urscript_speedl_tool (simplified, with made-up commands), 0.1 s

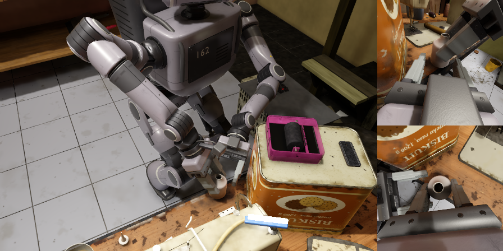R 73 704 487, 49 85 -20, -39 1 -92, 47. L 92 725 520, -38 15 -91, -92 0 38, 63. Camera 1530, 0 71 71, 100 1 0

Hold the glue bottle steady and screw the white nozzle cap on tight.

right: speedl(in_tool([0.004, -0.037, 0.011, 0.00, 0.00, 0.00]), a=5)
right: rq_move(136)
left: speedl(in_tool([-0.011, 0.001, 0.023, 0.00, 0.00, 0.00]), a=5)
left: rq_move(84)
